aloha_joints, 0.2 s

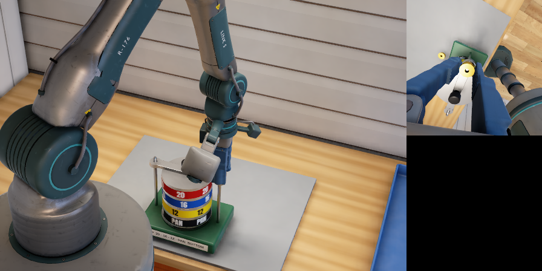R joints 42 40 124 -1 16 -118, 352 -291 205, -1 0 -100, -98 22 1, 28. Torso joints 392. Base. Camera -833 -267 1203, 80 1 -60, 3 -100 2
[0.731, 0.697, 2.167, -0.020, 0.279, -2.062, 0.31, 0.392, 0.000, 0.000, 0.000]

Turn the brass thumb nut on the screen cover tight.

[0.714, 0.697, 2.169, -0.011, 0.280, -1.573, 0.25, 0.392, 0.000, 0.000, 0.000]
